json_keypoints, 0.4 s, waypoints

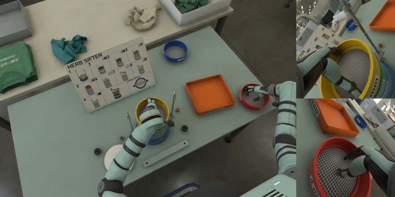R 447 -580 17, -3 4 -100, 94 35 -1, 40, tips 16 26 105, 17 71 104, 4 85 101. L 536 4 183, 0 0 -100, -94 34 0, 81, tips 12 21 95, 17 -108 91, 4 -102 95. Base. Camera 195 158 1062, 43 -17 -89, -43 -90 -3
{"right": {"points": [450.3, -585.6, 136.8, 419.2, -590.7, 17.2, 475.0, -569.9, 16.7], "thumb": [16.0, 26.0, 104.9], "index": [16.9, 71.3, 104.5], "middle": [3.7, 85.0, 101.3]}, "left": {"points": [536.5, 3.1, 303.2, 488.8, 20.8, 183.4, 583.4, -13.6, 182.9], "thumb": [12.3, 21.3, 95.0], "index": [17.3, -107.7, 91.0], "middle": [4.1, -102.5, 94.5]}, "base": [0.0, 0.0, 0.000]}

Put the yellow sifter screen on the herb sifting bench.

{"right": {"points": [450.6, -585.8, 136.5, 400.3, -598.1, 17.2, 494.6, -563.1, 16.2], "thumb": [12.8, -18.4, 99.0], "index": [18.2, 96.9, 100.4], "middle": [3.7, 96.8, 100.6]}, "left": {"points": [536.5, 2.9, 303.6, 488.9, 20.6, 183.8, 583.4, -13.7, 183.4], "thumb": [15.3, 44.3, 74.0], "index": [18.4, -113.7, 87.0], "middle": [2.3, -123.7, 80.5]}}
